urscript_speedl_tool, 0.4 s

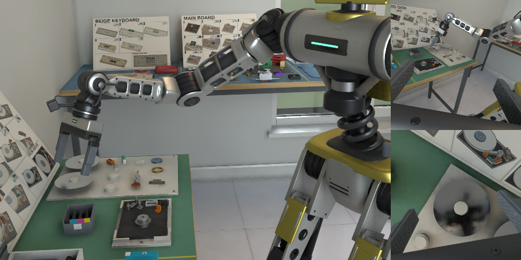R -320 456 1007, -29 91 -31, -74 0 68, 110. L 310 253 618, -73 10 67, 68 3 73, 110. Base. Camera 1327, -1 35 94, 100 3 0

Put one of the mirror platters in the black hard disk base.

speedl(in_tool([-0.003, 0.002, 0.008, 0.00, 0.00, 0.00]), a=5) # right
rq_move(0) # right
speedl(in_tool([0.000, 0.000, 0.000, 0.00, 0.00, 0.00]), a=5) # left
rq_move(0) # left
set_base([0.000, 0.000, 0.000])
